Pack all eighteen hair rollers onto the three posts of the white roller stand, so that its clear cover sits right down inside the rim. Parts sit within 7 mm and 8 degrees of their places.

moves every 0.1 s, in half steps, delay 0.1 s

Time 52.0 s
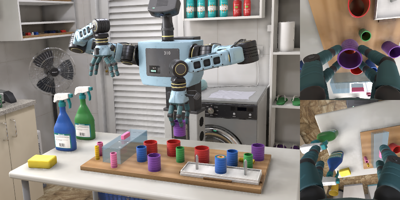C512 R444564699500600500585500447112t519434631i519566631m481566631r481434631e406530761 L529606622500600501454501411030t519523630i519476631m481475631r481524631e600540647

L592498369497492499500
L592498369497492499500
L592500369497492499500
L592502367497494499500
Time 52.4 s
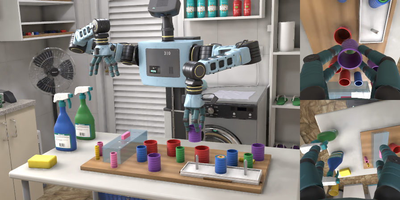C512 R444564699500600500585500447112t519434631i519566631m481566631r481434631e406530761 L542606602499600501457501410030t519523630i519476631m481475631r481524631e602541648

L590504369497492499500
L582508383
L571512399497492499500
L553518427
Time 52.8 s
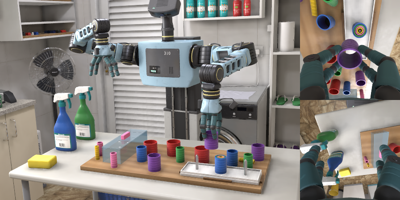C512 R444564698500600500585500447112t519434631i519566631m481566631r481434631e406530761 L555607582499600502460501408030t519523630i519476631m481475631r481524631e597543646

L535520454495494498500
L519516476
hold
hold
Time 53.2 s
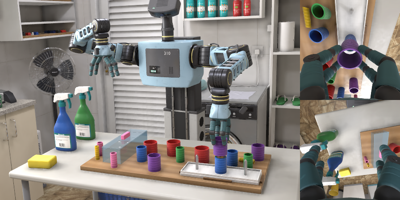C512 R444564698500600500585500447112t519434631i519566631m481566631r481434631e406530761 L560610574500600500463500407030t519523630i519476631m481475631r481524631e592545644

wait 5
L499498504
hold
hold
hold
L499502504503500501500
L499508504
